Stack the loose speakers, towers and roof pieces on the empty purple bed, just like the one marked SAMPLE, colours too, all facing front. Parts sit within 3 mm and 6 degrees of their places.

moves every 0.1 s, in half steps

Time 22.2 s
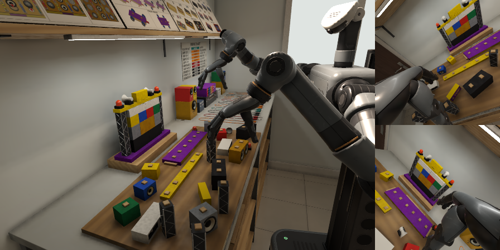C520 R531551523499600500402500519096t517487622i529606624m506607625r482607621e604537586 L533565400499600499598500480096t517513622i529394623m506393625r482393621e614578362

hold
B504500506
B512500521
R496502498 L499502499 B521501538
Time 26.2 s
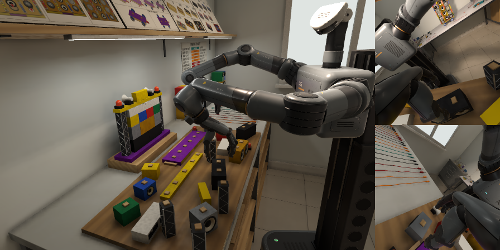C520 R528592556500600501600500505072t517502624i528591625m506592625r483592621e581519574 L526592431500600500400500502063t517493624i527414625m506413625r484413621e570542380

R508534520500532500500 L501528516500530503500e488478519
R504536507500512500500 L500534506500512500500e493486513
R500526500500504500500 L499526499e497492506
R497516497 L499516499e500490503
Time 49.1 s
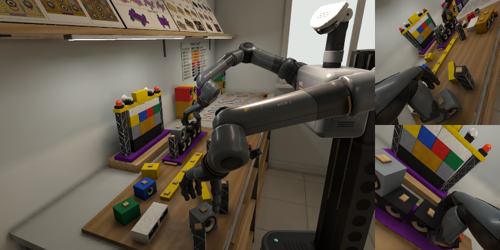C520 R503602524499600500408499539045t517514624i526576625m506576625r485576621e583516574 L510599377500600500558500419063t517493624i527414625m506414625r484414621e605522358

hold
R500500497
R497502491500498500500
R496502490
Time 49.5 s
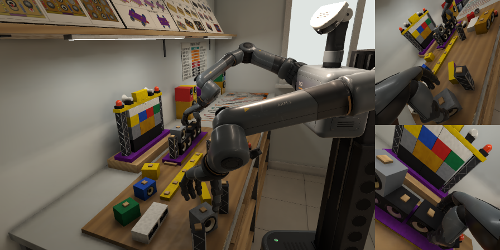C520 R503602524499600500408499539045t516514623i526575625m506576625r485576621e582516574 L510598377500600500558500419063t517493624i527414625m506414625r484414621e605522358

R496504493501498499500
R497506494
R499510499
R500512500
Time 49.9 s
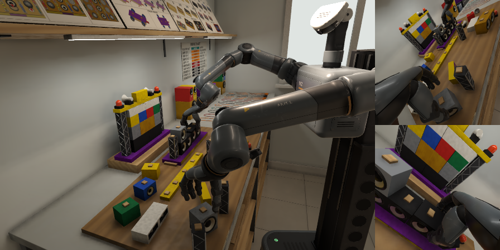C520 R502604522500600501407500538045t516514623i526575625m506576625r485576621e581517572 L510599377500600500558500419063t517493624i527414625m506414625r484414621e605522358

R500514500
R500510500
hold
hold
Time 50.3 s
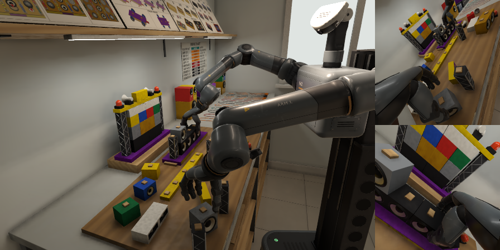C520 R502606522500600501408500538045t516514623i526575625m506576625r485576621e580518572 L510598377499600500558500419063t517493624i527414625m506414625r484414621e605522358

Rt501510499i500495499m500497499r500499500
Rt500499500i500499500m500499500r500499500
R501498501i500501500m500501500r500501500
Rt500499500i500502500m500502500r500502500
Rt500499500i500503500m500503500r500503500
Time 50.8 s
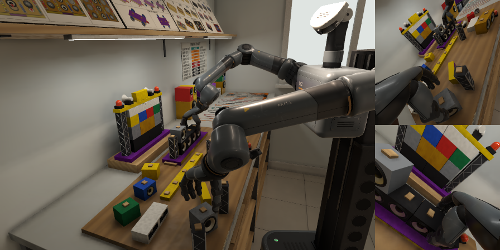C520 R502606522500600501407500538049t516512623i526577625m506577625r485577621e580518572 L510599377500600500558500419063t517493624i527414625m506414625r484414621e605522358

R500496500t500498500i500503500m500503500r500504500
R501484499t500492500i501509500m500509500r499509500
R504466496t500494500
R515444486t500497500
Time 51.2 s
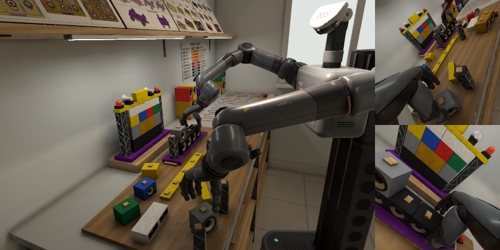C520 R503600522500600501408500538063t516506624i527585625m506586625r484586621e581516573 L510599377500600500558500419063t517493624i527414625m506414625r484414621e605522358

R530430474500502500500
R555442451500504500500
R575466434500506500500
R587488423500506500500t500501500e495472469
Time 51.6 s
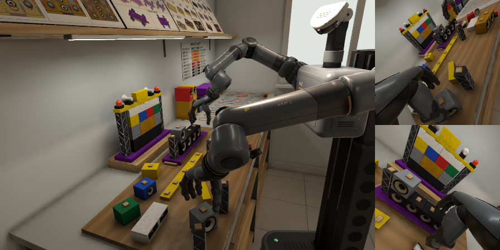C520 R516590510499600500409499541064t516506624i527586625m506587625r484587621e584510572 L510598377500600500558500419063t517493624i527414625m506414625r484414621e605522358

R591502416499506499500e486474456
R594508416500506497500
R594508416501506499500
R593510418500508500500
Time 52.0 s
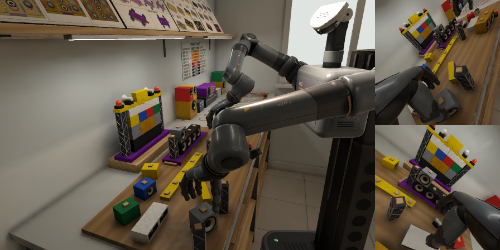C520 R537591492499600500411499546063t516507624i527586625m506587625r484587621e580505561 L510598377500600500558500419063t517493624i527414625m506414625r484414621e605522358

R590508420500508500500
R578508431
R562510446500504500500
R538522467
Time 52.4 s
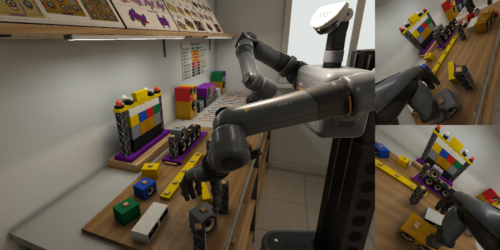C520 R553594478498600500413499549063t516507624i527586625m506587625r484587621e575504545 L510599376500600500558500419063t517493624i527414625m506414625r484414621e605522358

R516530485
R506528494
R500518500
R501508501e500498497
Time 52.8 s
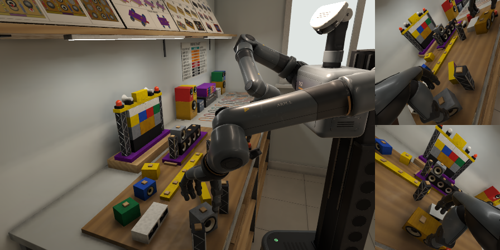C520 R554599477499600500413499550063t516507624i527586625m506587625r484587621e573506541 L510599377500600500558500419063t517493624i527414625m506414625r484414621e605522358

R501504501e503496497
hold
R500500500
hold
hold
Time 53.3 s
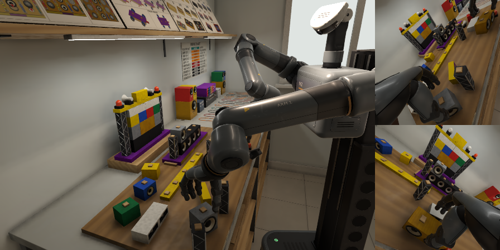C520 R554599477499600500413499550063t516507624i527586625m506587625r484587621e573506541 L510598377500600500558500419063t517493624i527414625m506414625r484414621e605522358

R500512500
R501526499499500499500
R501534499
R500538500t500503500i500497500m500497500r500497500
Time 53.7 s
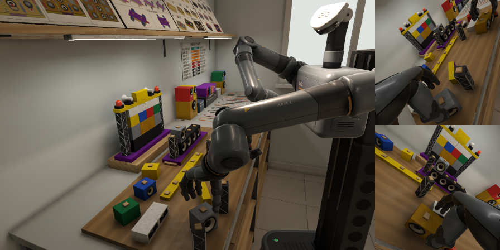C520 R554605476500600499413500549063t516507624i527586625m506587625r484587621e572508539 L510598377500600500558500419063t517493624i527414625m506414625r484414621e605522358

R500534500t500505500i499495500m500495500r500495500
R500528500i499495500m500495500
R500516500t500505500i500495500m500495500r500495500
Rt500504500i500495500m500495500r500495500
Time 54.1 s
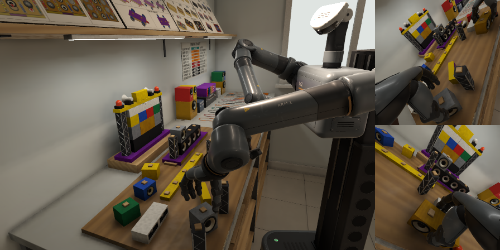C520 R554610476500600499413500550051t516512624i527580625m506581625r484581621e570512537 L510599377500600500558500419063t517493624i527414625m506414625r484414621e605522358

Rt500504500i500495500m500495500r500495500
Rt500504500i500495500m500495500r500495500
Rt500501500i500499500m500499500r501494500
Rt501508499i500497499m500499499r500498500
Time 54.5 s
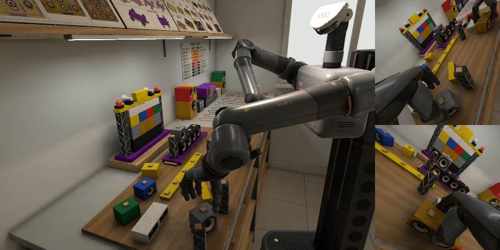C520 R554610476500600499413500549048t517513624i526577625m506577625r485576621e570512537 L510599377500600500558500419063t517493624i527414625m506414625r484414621e605522358

Rt501516498i500494499m500498499
R500496500t501520497i499491499m500496499r500498499
R500482500
R499460501t501519497i499489499m500493499
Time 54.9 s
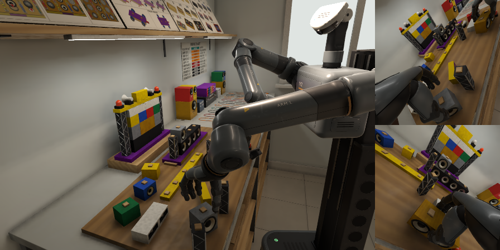C520 R554608476500600499413500549045t517516623i526577625m506577624r485577621e570511538 L510599377500600500558500419063t517493624i527414625m506414625r484414621e605522358

R493432504
R483410511i499489498
R465402522500498500500
R447408534500496500500
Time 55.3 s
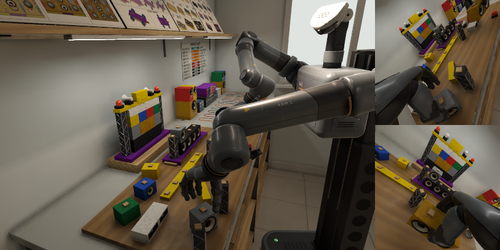C520 R548588480499600499413500549045t517515624i526576625m506577625r485577621e576503547 L510598377499600500558500419063t517493624i527414625m506414625r484414621e605522358

R425422546500496500500
R409436553500496500500
R401450558500494500500e521502549
R395458561500494500500e516506540
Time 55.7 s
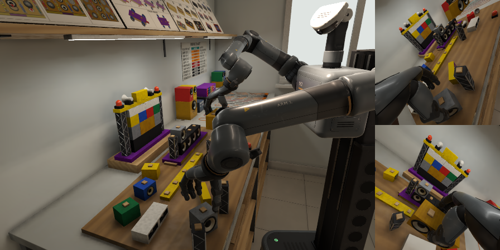C520 R528575492500600499411500545045t517515624i526576625m506577625r485577621e582501560 L510598377500600500558500419063t517493624i527414625m506414625r484414621e605522358

R397460562500494500500e510512531
R398464561500494500500e504514524
R404482558
R412506553500496503500
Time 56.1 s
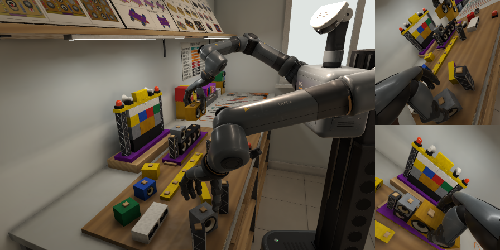C520 R506569505501600500409501542045t517515624i526576625m506577625r485577621e583505565 L510598377499600500558500419063t517493624i527414625m506414625r484414621e605522358

R432542539500496503500
R457568524
R480570511501498501500
R494558503
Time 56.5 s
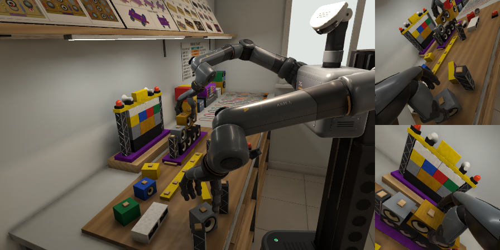C520 R497581510500600500408500540045t517515624i526576625m506577625r485577621e579512566 L510599377500600500558500419063t517493624i527414625m506414625r484414621e605522358

R500538497
R501520499
R503510500
hold
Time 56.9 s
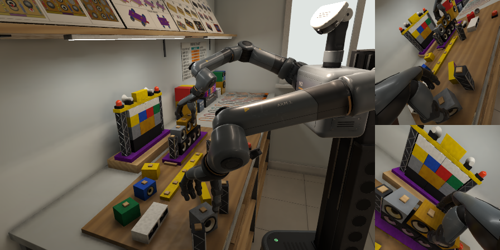C520 R497587510500600500408500540045t517515624i526576625m506577625r485577621e578514565 L510599377500600500558500419063t517493624i527414625m506414625r484414621e605522358

hold
hold
R500502494499500501500 L500512500
R497504489499498501500 L499526501501502501500
R496506490499498501500 L499536501
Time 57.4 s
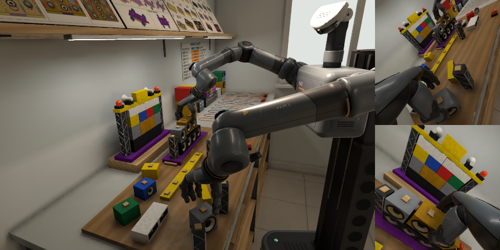C520 R497587509499600499408499539045t517515624i526576625m506577625r485577621e577514565 L510601377499600500558501419063t517493624i527414625m506414625r484414621e604523358

R497508494 L500540500t500496500i500503500m500503500r500503500
R500512497 L500536500t500494500i499505500m500505500r500505500
R501512499 L501528499i499505500m500505500
R501512499 L501514501t500495500i500505500m500505500r500505500
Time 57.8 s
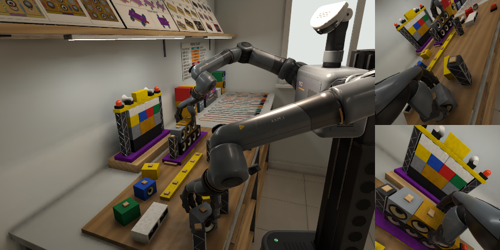C520 R496590508499600499408499539045t517515624i526576625m506577625r485577621e576515564 L510609377499600500558501418054t517488624i527418625m506418625r484418621e601525359

R500512500 L501504501t500496500i500505500m500505500r500505500
Lt500496500i500505500m500505500r500505500
R501506501 Lt500501500i500505500m500505500r500505500
Lt500497500i500501500m500501500r500505500
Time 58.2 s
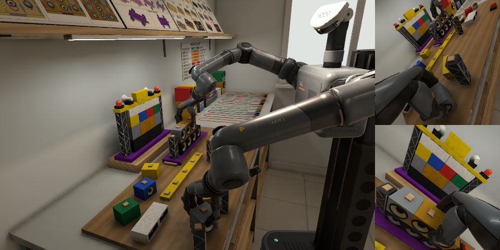C520 R496591508498600499408499539045t516515624i526576625m506577625r485577621e576516564 L510610377499600500558501418048t517486624i526422625m506423625r485423621e601525359

Lt501488499i500504500m500501499r500501500
Lt501480497i500507499m500502499r500502500
Lt501480497i499508499m500504499
Lt501480496i499511498m500507498r500503499
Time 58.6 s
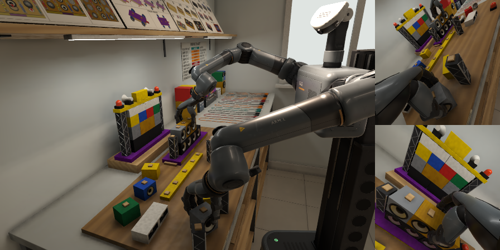C520 R496591508498600499408499539045t516515624i526576625m506577625r485577621e576516564 L510610377499600500558501418045t517484624i526422625m506422625r485423622e601525359

hold
L497500500m500507499
hold
L499500501
hold
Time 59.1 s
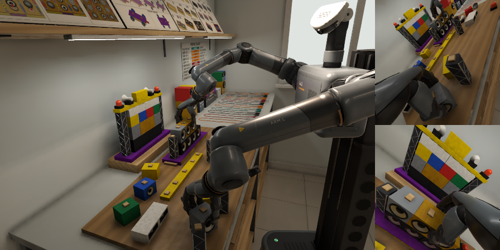C520 R496591508498600499408499539045t516515624i526576625m506577625r485577621e576516564 L510610377499600500558501418045t517484623i526423625m506423625r485423621e601525359

hold
Rt501515498i500492499m500496499r500499500 L500482500
Rt500505500i500497500m500499500 L499462501
Rt500499500i500501500m500501500r500501500 L499434501
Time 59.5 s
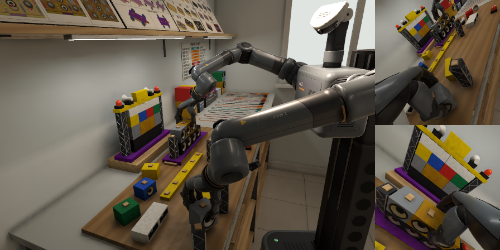C520 R496591508498600499408499539046t516514624i526577625m506577625r485577621e576516564 L510604377499600500558501418045t517484623i526423625m506423625r485423621e602524359

Rt500499500i500501500m500501500r500501500 L498412504
R501504501t500498500i500502500m500502500r500502500 L498400518500498500500
R501498501t500498500i500502500m500503500r500503500 L499398537500496500500
R503482503t500495500i501506500m500506500r499506500 L500410564500492500500e516480502
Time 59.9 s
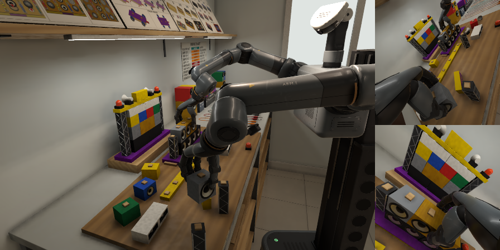C520 R497591508499600499408499539051t516512624i526579625m506580625r484580621e576516564 L509583383498600500560501420045t517484623i526423625m506423625r485423621e608521357

R506466506t500494500i501507500m500507500r499508500 L499430589500490500500
R519450523 L497452607500490500500
R536442543t501505500i500496500m500496500r500496500e547468544 L498470617500490500500
R556454568t501506500i500495500m500495500r500495500e566472564 L500478624500488500500
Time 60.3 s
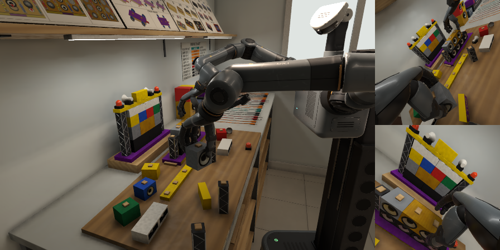C520 R502580514498600499408499539057t517510624i527583625m506583625r484583621e582511570 L509573407499600500566501425045t517484623i526423625m506423625r485423621e608518359

R573470588m500495500e583484581 L500480624500488500500
R580478595t500505500i500495500m500495500r500495500e594496585 L500480624501488499500
R581482597500498497500e603506579 L500482624501488499500e458470531
R581486597t500499500i500499500m500499500e611516574 L500484622501488501500e454468538
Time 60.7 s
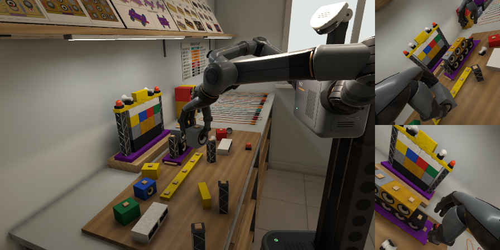C520 R519575536498600499408499538045t517515624i526577625m506577625r485577621e603510588 L509569434500600500573500431045t517484623i526423625m506423625r485423621e599512365

R582484598t500504500i500497500m500498500 L498482620501488501500e449468545
R582482598t500501500i500499500m500499500 L498482620501486501500e446468554
R581484597t500505500i500497500m500498500 L498482623501486501500e446468562
R575486591t500501500i500501500m500500499 L498484623501488501500e447468572
